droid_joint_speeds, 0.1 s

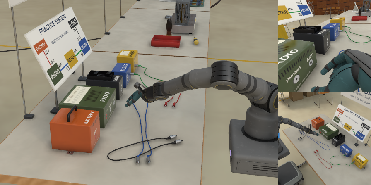R joints 132 -57 117 106 -6 1 130, 616 -105 85, 76 3 -65, 5 -100 1, 17, tips 12 19 104, 13 60 105, 5 36 62. Torso joints 438. Base. Camera 302 1401 821, 16 -90 -41, -98 -18 1

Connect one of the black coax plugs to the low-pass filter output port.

[0.01, 0.00, 0.00, 0.00, 0.00, 0.00, 0.00, 0.78, 0.000, 0.000, 0.000, 0.000, 0.000, 0.000, 0.000, 0.000, 0.000, 0.000, -0.001, 0.193, 0.00]
